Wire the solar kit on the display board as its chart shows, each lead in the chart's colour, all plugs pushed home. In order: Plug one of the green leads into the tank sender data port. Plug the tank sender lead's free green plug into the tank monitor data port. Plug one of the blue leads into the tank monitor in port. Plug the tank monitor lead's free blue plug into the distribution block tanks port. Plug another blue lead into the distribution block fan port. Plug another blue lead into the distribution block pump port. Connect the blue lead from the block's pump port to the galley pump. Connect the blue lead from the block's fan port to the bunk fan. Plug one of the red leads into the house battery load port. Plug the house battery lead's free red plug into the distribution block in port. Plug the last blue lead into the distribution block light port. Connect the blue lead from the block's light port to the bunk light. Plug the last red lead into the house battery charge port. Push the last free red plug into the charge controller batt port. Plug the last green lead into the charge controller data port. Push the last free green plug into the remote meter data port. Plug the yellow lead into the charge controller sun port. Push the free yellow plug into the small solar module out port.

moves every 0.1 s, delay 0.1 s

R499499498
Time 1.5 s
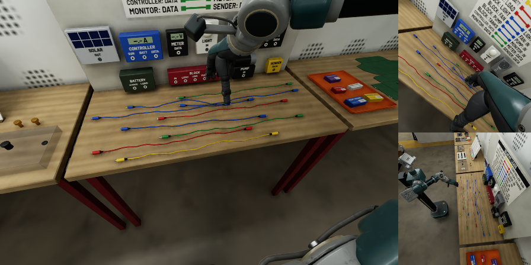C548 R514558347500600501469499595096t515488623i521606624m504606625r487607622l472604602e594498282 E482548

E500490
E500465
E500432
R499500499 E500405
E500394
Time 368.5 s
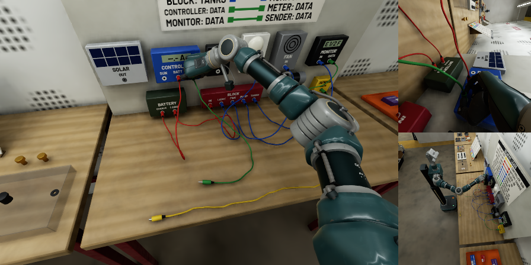C545 R495578411484568572403500477003t519534606i519558607m507545562r490543556l478542551e569562319 E488545

R498498505
R498499505
R498500505
R498500506
R498499507
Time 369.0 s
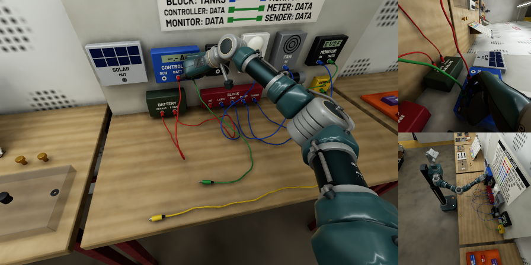C545 R495579412483568571403500477003t519534606i519558607m507545562r490543556l478542551e567562319 E488545

hold
hold
R499500504t500516492i502485491
R499500501t500506497i501495497
R499500499t500499500i499500500
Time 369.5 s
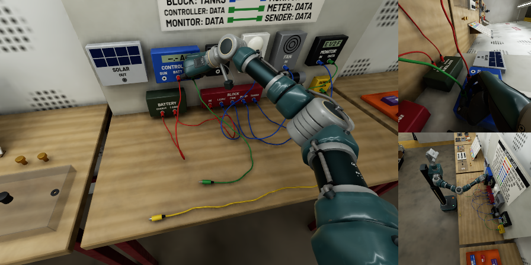C545 R495578412483567572403500477003t520534606i520558607m507545562r490543556l478542551e568562319 E488545

R500500496i499501500
Rt500497500i500502500
R499498495t500497500i500503500e503496499
R501492486t499494500i499507500m500499502r500499501l500499501
R505485475t498494501i499507501m500499506r500500503l500500503
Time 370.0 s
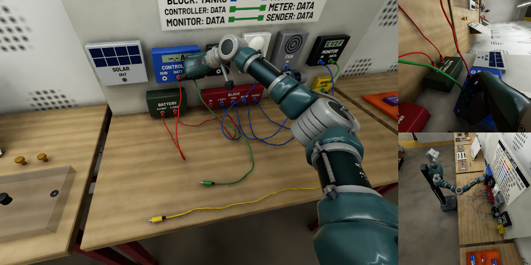C545 R495578410483568572403500478008t520530606i519561607m507545562r490543556l478542551e570561317 E488545

R508483464t498497500i499505500m500498507r500499504l500499504
R508483457i499502500m500499507l501497504
R508488454t499501500m500500505r500497504l501498504
R508492453m500501504r500498504l501499504e532494481
R508495452r500499505e530495480
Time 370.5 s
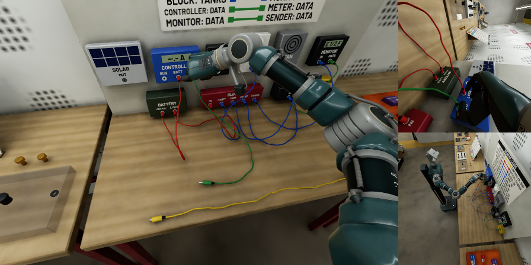C545 R500571390484567572403500478014t518526606i517567607m507543572r490540562l478539557e585559311 E488545

R508496453r500500502e528498479
R507498459r500500502l500500501e523499481
R505500467
R502500481
R500500493
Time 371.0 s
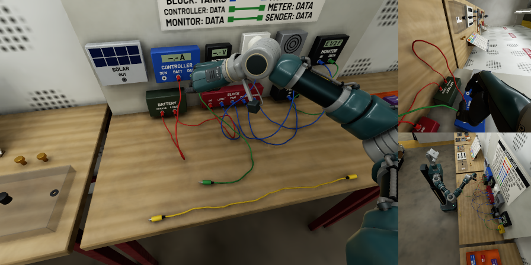C545 R504569371484567572403500478014t517526606i517567607m507544574r490540566l478539560e599557300 E488545

hold
hold
hold
B501506500
B502518500
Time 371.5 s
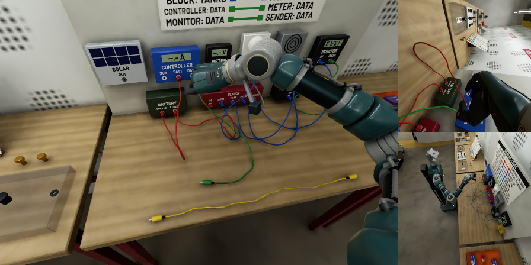C545 R504570369483568572403500478014t517526606i517567607m507544574r490540566l478539560e600557300 E488545

B504532500
B506543500
B508553500
B509559500
B509563500
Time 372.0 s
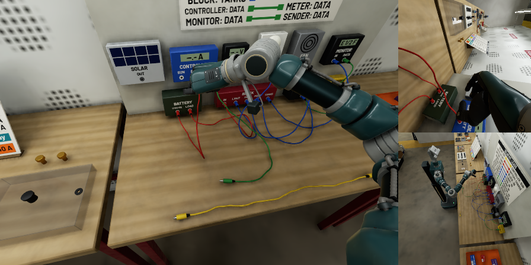C545 R503569369483568572403500477014t517526606i517567607m507544574r490540566l478539560e602557300 E488545

B509564500
B509563500
B508558500
B507551501
B506542500
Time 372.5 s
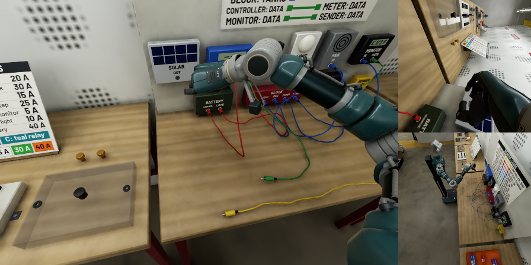C545 R504569369484568572403500478014t517526606i517567607m507544574r490540566l478539560e603557300 E488545

B505531500
B503518500
hold
hold
R505499477 B500500500
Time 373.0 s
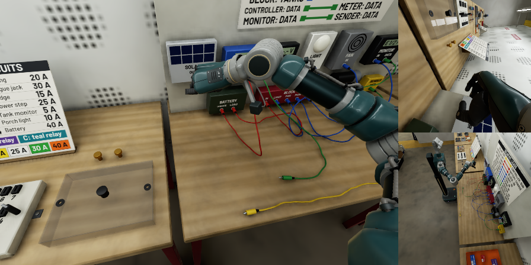C545 R505570369484568572403500478014t517526606i517567607m507544574r490540566l478539560e601557299 E488545

R506499459
R502499466
R499500487
hold
hold
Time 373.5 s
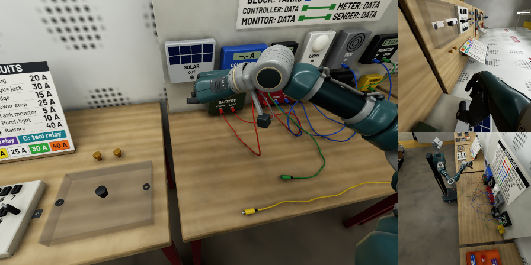C545 R506570358484568572403500478014t517526606i517567607m507544574r490540566l478539560e605557294 E488545

R499499498
hold
R500499498
R505503499498502500500
R513509500494506501500e509498490
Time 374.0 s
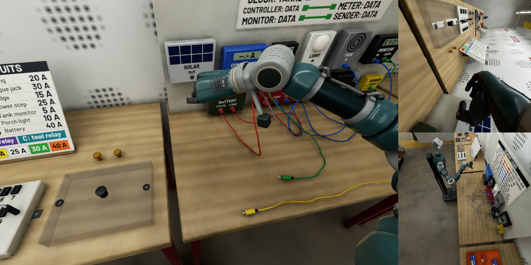C545 R506570358484568572403500478014t517526606i517567607m507544574r490540566l478539560e605557294 E488545

R523515500490511503500e514495483
R532520498486515505500e517494477
R541524496483519507500e521494470
R549529493480523508500e524494463
R555531490477527511500e524496457
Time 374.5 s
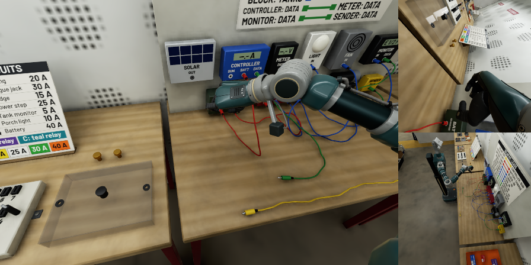C545 R524581357494583556401489505014t517526606i517567607m507544574r490540566l478539560e613554284 E488545

R559532485476530513500e523497452
R561534480475533515500
R560534475475535517500
R557532471476536519500
R553529469478536520500
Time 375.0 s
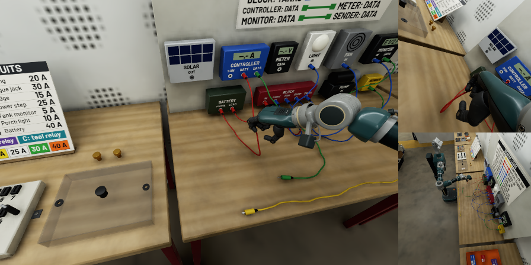C545 R555600346489598518428480566014t517526606i517567607m507544574r490540566l478539560e624552258 E488545

R547527467480535520500
R540525468482533520500e502508450
R533522470485530519500
R526517474488526517500
R520515477490521513500
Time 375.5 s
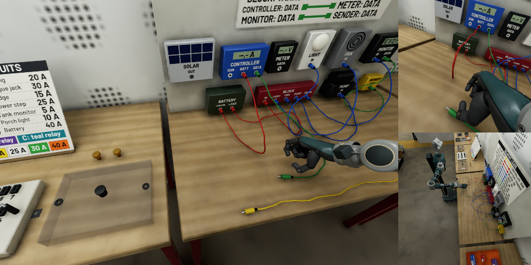C545 R577612330457590502486491599014t517526606i517567607m507544574r490540566l478539560e625550231 E488545

R513511483493515510500
R507507490496509506500
R503502496498504503500
R500500499
hold
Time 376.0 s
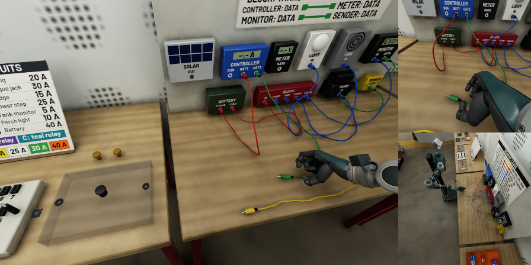C545 R582616323445583504507500600014t517526606i517567607m507544574r490540566l478539560e624548222 E488545

hold
hold
hold
hold
R498500501
hold
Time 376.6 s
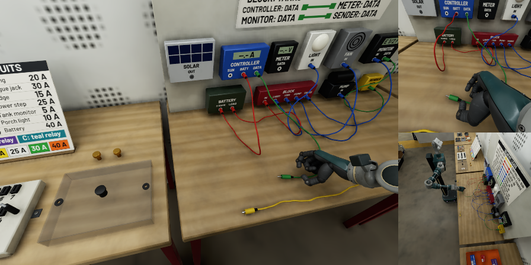C545 R582616323445584504506500600014t517526606i517567607m507544574r490540566l478539560e624548222 E488545

hold
R498499500
hold
R497500500
R491502500
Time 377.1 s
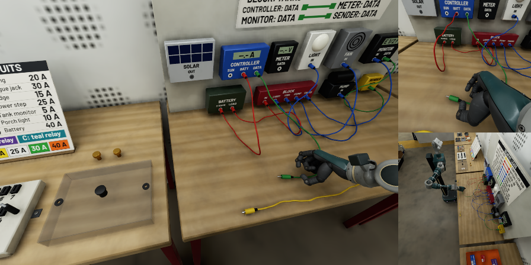C545 R582616324445584504506500600014t517526606i517567607m507544574r490540566l478539560e624548222 E488545

R485505500
R482511501
R484516501
R490518500500499499500
R496516500
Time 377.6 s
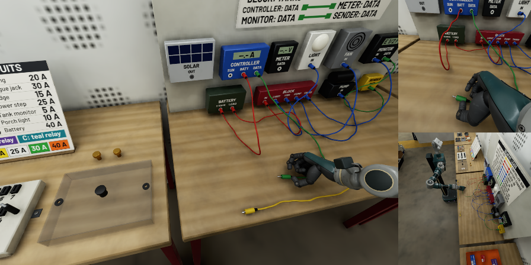C545 R576620324445584503506500600014t517526606i517567607m507544574r490540566l478539560e625546228 E488545

R498512499
R498507499
hold
hold
hold
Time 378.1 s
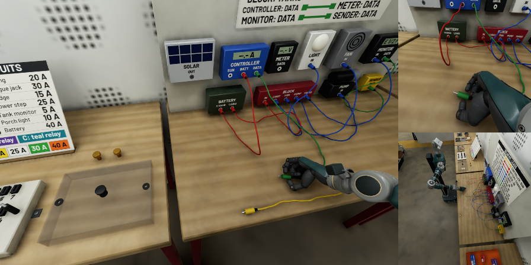C545 R575626324446584503505499600014t518527606i517567607m507544574r490540566l478539560e625547231 E488545

R498500500t499504500i500497500
R498499500t500505500i501496500
Ri501496500
Ri500496500
Ri500496500
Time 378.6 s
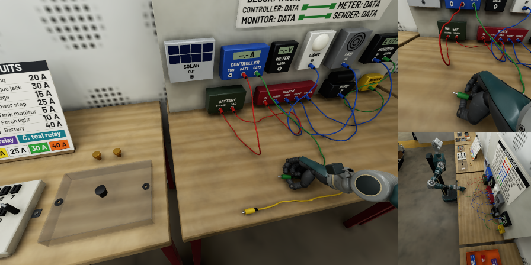C545 R575626324446584503505500600008t518531606i518564607m507544574r490540566l478539560e625547231 E488545

Rt500502500i500496500
Rt500503500i501496500
R498498499t500501500i501496500
R498487500t500499500i500499500
R499474500500501500500t501508496i501492496m500500499r500500498l501501499
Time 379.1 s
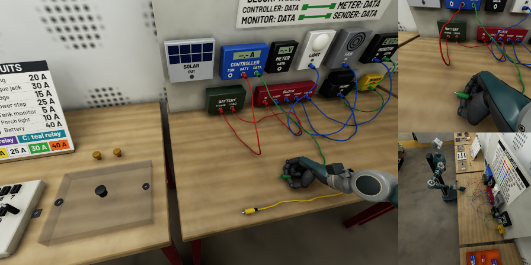C545 R575626324446584503505500600004t518533607i519559608m507544574r490540566l478539560e625547231 E488545

R500460501499505500500t502518491i503485491m500500497r500500497l501500497
R502452502499510500500t502522487i504481487r500500497l501500497e496489480
R504451507499515499500m500500497r500500497l501500497e496490484
R506453512499518499500t502521487i504481487m500500497r500500497e497493491
R508458520499519499500m500500497r500500497l500500498e500498503
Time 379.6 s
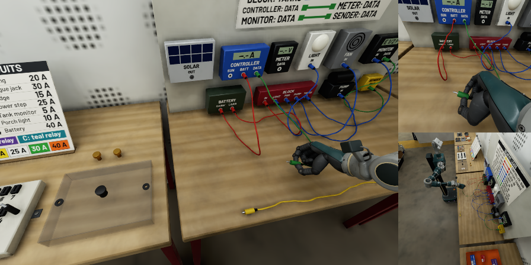C545 R576608325447584508516501599001t518535606i519557607m507544571r490540563l479539557e624542222 E488545

R510462527499519499500m500500497r500500497l500500498e503503514
R511468534499519499500e505508527
R511474538499520499500t503520487i504480486m500500497r500501497l500501498
R511478541499520499500
R510482543499519498500m500500497l500501498
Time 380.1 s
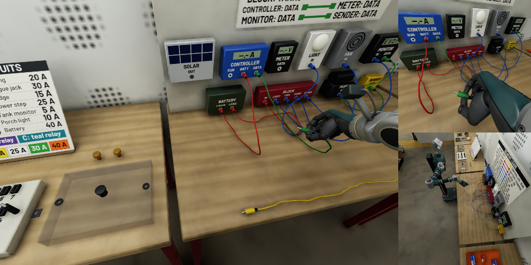C545 R582587339454586524549502587000t518535606i519558608m507544567r490540559l479539554e625544232 E488545

R509486545499519498500
R508489546499520499500m500501498r500501499l500501499
R508491546499520499500
R507493546500519498500
R505495547500519498500r499502499
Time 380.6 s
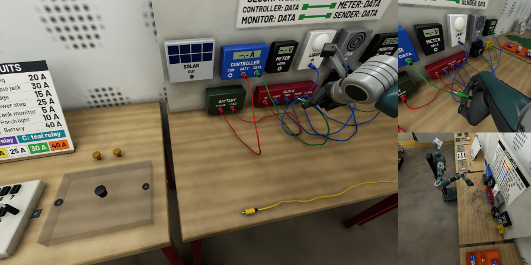C545 R589578366468587537579503561001t518535606i519558608m507545563r490541556l478541551e623551259 E488545

R504496548499520498500
R502498548499520498500e470509556
R501500548499519498500
R500502548499515498500
R498505546500511498500
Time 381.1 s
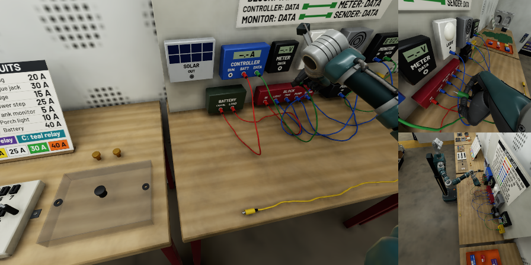C545 R592576391484588544595502530001t518535606i519558608m507545562r490543556l478541551e609557289 E488545

R497504535500506498500
R497503521
R498501510501500499500
R498501504
hold
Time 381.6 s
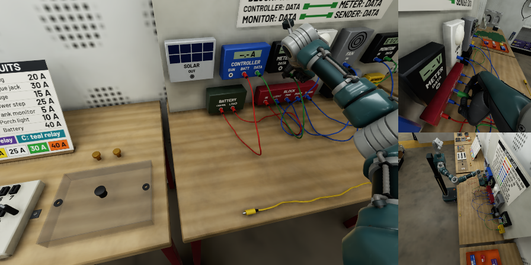C545 R592578407490589545598501520001t518535606i519558608m507545562r489543556l478541551e596557303 E488545

R499500499
hold
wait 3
R500498498
hold
hold
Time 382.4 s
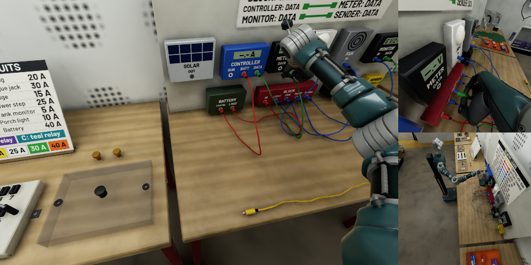C545 R592578408490589545598501520001t518535606i519558608m507545562r489543556l478541551e595557303 E488545

R499499498
hold
R499500500
R498502509499501499500
R496504519
R495503521499500499500
R496501515
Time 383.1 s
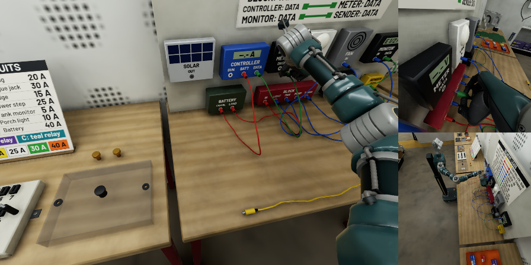C545 R591580414491589544598500519001t518535606i519558608m507545562r489543556l478541551e591557307 E488545

R498499507
hold
R499499499
R499499499
hold
hold
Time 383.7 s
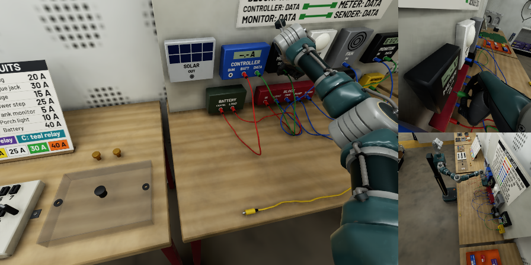C545 R591580417492589544598500519001t518535606i519558608m507545562r489543556l478541551e586556310 E488545

R498498500
R498498502
R497499503
R498499503
R498498502
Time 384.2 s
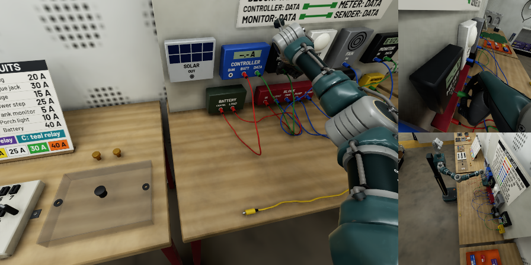C545 R590580419491589544598500519001t518535606i519558608m507545562r489543556l478541551e584556311 E488545

R498497501
R498498501
hold
hold
hold
R498498500
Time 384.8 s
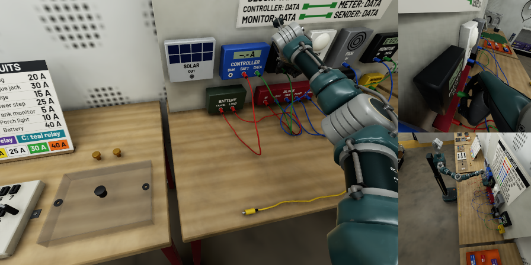C545 R590580420492589544598500519001t518536606i519558608m507545562r489543556l478541551e582555312 E488545

R497498502
R496498504
R496498505
R496498505
R496498506
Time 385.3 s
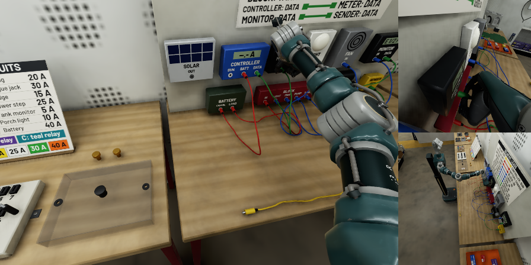C545 R590580421492590544598500519001t517536606i519558608m507545562r489543556l478541551e580555314 E488545

R496498506
R496498506
R496498505
R497499504
R496500505
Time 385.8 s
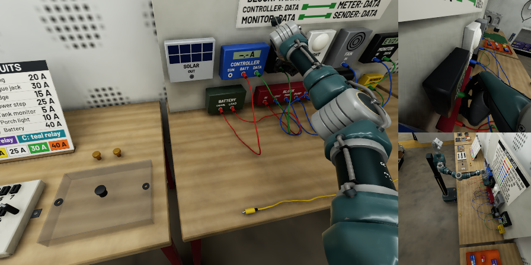C545 R589579423492590544598500518001t516535606i518558608m507545562r489543556l478541551e577554316 E488545

R496499505
R496499505
R496499505
hold
hold
R496499502t503511495i502489494
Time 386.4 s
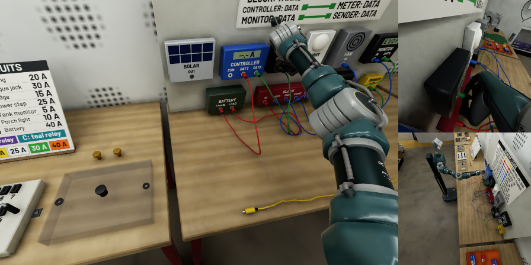C545 R590579424492589544598500518001t515535605i518558608m507545562r489543556l478541551e576554317 E488545

R497499500t501500500i500499500
R497499498t500499500i500501500e504497499
R497499496t500498500i500501500
Rt500497500i500501500
R499497494t500497500i500501499
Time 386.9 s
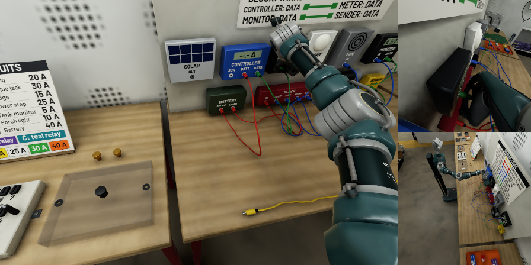C545 R589580422492589544598500519004t515534605i518560608m507545562r489543556l478541551e579554314 E488545

R501489487t501493501i499508499m500499504r500499504l500500502
R503481478t502495501i499508499m500499506l500499503
R506478465i499506500m500500507r500498507l501497504
R508482455t501499500i500501500m499500506l501498505
R510488450i500499500m499500505r500501503l500500503
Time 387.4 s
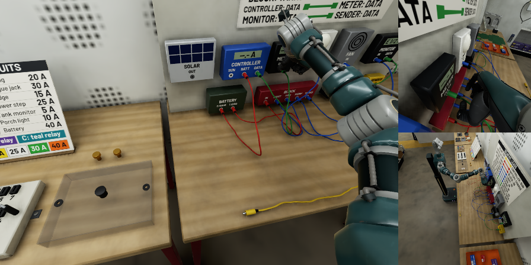C545 R591572411492589544598500519015t516527606i517569607m507544569r490541562l478539555e588554309 E488545

R510493449r500500502l500501503e538501466
R509497448m500500502r500500502l501500502e536500463
R509499449e532499463
R508501455r500499501
R506502465
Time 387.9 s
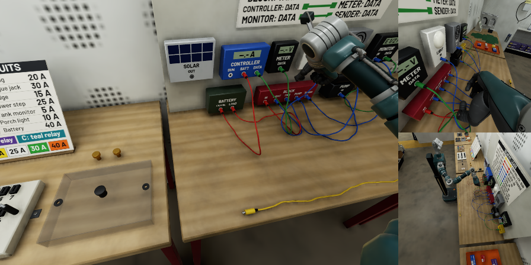C545 R596570386492589545598499519015t517526606i517568607m506544574r490541565l479539559e608554290 E488545

R502502480
R500500493
hold
hold
hold
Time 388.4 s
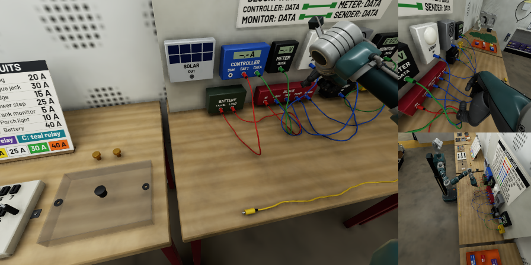C545 R598571379492589544598500519015t517526606i517568607m506544574r490540566l479539559e613554282 E488545

R502500499500501499500
R509502501502502498500
R518505504504502495500
R529507506505502491500
R538508506507503488500
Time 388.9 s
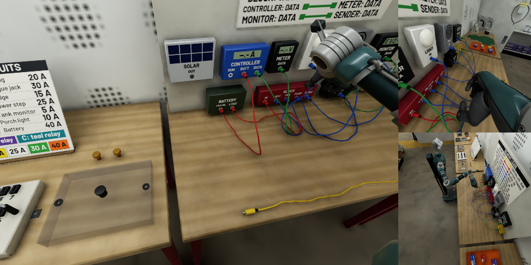C545 R604572381497588547598494517015t517526606i517568607m506544574r490540566l479539559e614555281 E488545

R546510506508503485500
R553510504508501481500
R557509502508499477500
R559507498506496474500
R558507494503493471500
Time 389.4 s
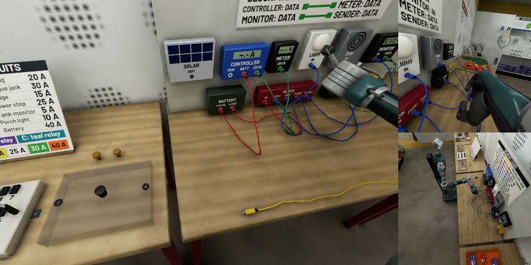C545 R632577384526577558591460512015t517526606i517568607m506544574r490540566l479539559e618556273 E488545

R554508490499490468500
R548511486494486467500
R542515483488483467500
R537521478483481469500
R533527473478481471500
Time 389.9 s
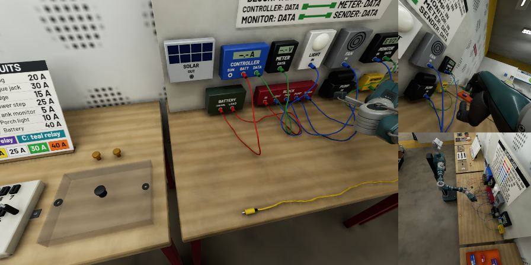C545 R658582379551561561554423533015t517526606i517568607m506544574r490540566l479539559e623553260 E488545

R531533467473482473500
R530536461469483475500e502482484
R530537454467485478500e501480486
R531534449467488482500e500481488
R532530447468491485500e499483492
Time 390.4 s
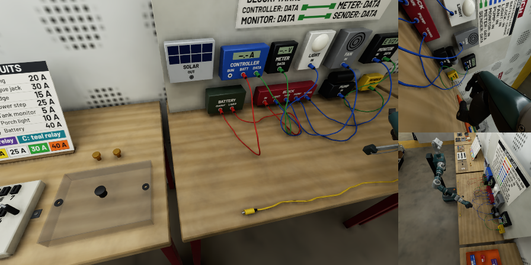C545 R677602358564563545496445583015t517526606i517568607m506544574r490540566l479539559e624544249 E488545

R530524448470494487500
R527517452473496489500
R522511458478497491500
R517506467484499493500
R510503479489500496500e499497500
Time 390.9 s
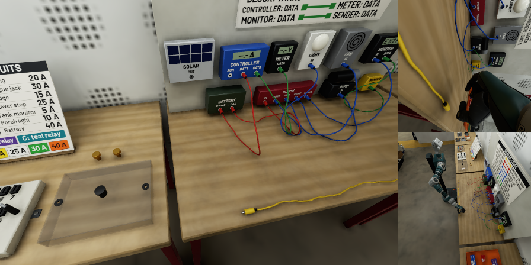C545 R692613334574564522480489598015t517526606i517568607m506544574r490540566l479539559e624536244 E488545

R503501490e500500503
Re500502502
hold
R497498500500500499500
hold
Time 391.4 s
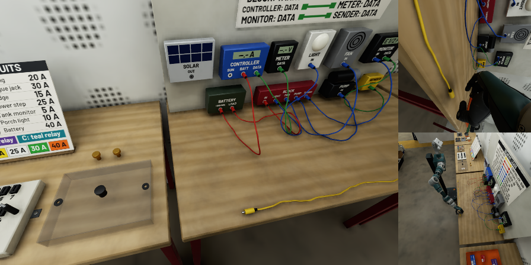C545 R695613328576563516480500598015t517526606i517568607m506544574r490540566l479539559e623533244 E488545

R498502501
R501507502
R501512503
R500517502
R498518501
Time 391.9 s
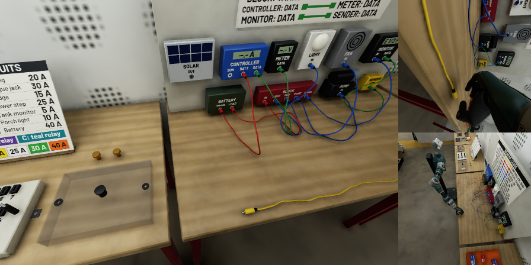C545 R697617329576563516480500598015t517526606i517568607m506544574r490540566l479539559e624536245 E488545

R497515500
R497510500
R497507499
R497504499
hold
